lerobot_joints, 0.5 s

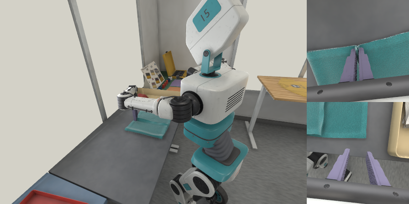R joints 95 52 -92 138 -100 77 60, 361 -127 132, 24 19 -95, 46 -89 -6, 41. L joints 84 22 -98 63 88 -82 68, 569 169 19, -2 5 -100, 44 -90 -6, 6. Torso joints 322. Base. Camera -271 631 676, 69 -54 -47, -64 -77 -6
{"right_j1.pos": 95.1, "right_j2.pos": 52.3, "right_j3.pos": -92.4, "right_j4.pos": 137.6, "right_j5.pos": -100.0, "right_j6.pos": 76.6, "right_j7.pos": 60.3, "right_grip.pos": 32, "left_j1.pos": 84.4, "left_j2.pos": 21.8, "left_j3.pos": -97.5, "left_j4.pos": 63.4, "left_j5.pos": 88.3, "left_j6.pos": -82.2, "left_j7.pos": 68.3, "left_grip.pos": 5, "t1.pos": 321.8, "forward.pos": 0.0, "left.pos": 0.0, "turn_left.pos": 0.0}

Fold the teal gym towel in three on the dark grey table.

{"right_j1.pos": 95.1, "right_j2.pos": 52.3, "right_j3.pos": -92.4, "right_j4.pos": 137.6, "right_j5.pos": -100.0, "right_j6.pos": 76.6, "right_j7.pos": 60.3, "right_grip.pos": 32, "left_j1.pos": 84.1, "left_j2.pos": 20.2, "left_j3.pos": -97.3, "left_j4.pos": 61.3, "left_j5.pos": 88.3, "left_j6.pos": -82.2, "left_j7.pos": 67.9, "left_grip.pos": 20, "t1.pos": 321.7, "forward.pos": 0.0, "left.pos": 0.1, "turn_left.pos": 0.0}
